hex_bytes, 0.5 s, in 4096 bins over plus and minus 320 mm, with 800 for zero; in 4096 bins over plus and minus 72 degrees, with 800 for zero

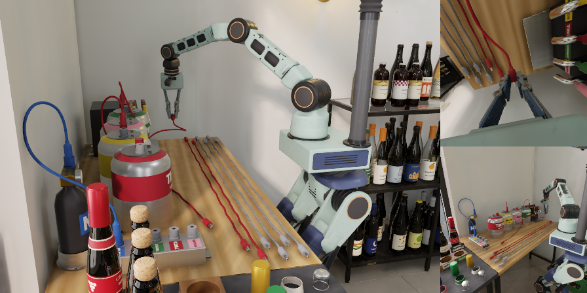R -211 407 1840, -2 99 13, -98 0 -18, 16. Base. Camera 551, 0 29 96, 100 0 0

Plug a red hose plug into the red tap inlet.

84A7E29F88267EB7B1FF7800800800
